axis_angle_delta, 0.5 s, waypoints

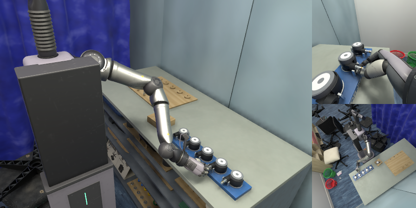R -371 -469 45, -4 -83 -56, -100 5 0, 1, tips 13 28 105, 14 47 106, 6 38 54, -9 36 48. Base. Camera -814 130 763, 70 -50 -51, -56 -83 4

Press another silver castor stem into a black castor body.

position: 0.0 0.4 -0.1; gripper: 0.1; thumb: 0.1 0.8 -0.2; index: 0.1 -0.8 -0.2; middle: 0.0 0.0 0.0; ring: 0.0 0.0 0.0
base: 0.0 0.0 0.0
